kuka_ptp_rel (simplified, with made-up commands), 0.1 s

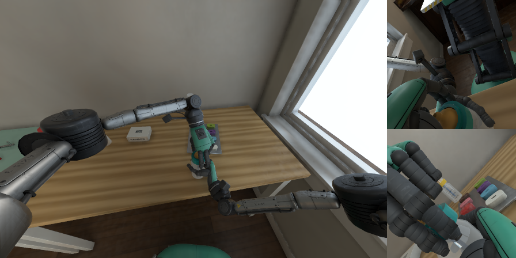R joints 61 33 -117 99 -60 -62 -145, 448 37 76, 40 91 -7, 92 -40 1, 25, tips 15 23 123, 21 67 124, 5 58 125, -13 64 121, -28 79 109. L joints 82 18 -89 69 115 -90 -101, 437 10 127, 0 2 -100, 88 48 1, 71, tips 14 -4 124, 23 -89 125, 6 -91 125, -10 -41 61, -22 -40 54. Torso joints 292. Base. Head 4 38. Camera 120 5 573, 74 5 -67, 7 -100 -1

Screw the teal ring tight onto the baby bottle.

R: PTP_REL {A1 -0.01, A2 0.04, A3 -0.02, A4 0.00, A5 -0.06, A6 -0.01, A7 0.06}
R: GRIP(9.6)
L: PTP_REL {A1 -0.69, A2 4.36, A3 0.36, A4 6.06, A5 -2.49, A6 7.77, A7 11.71}
L: GRIP(69.0)
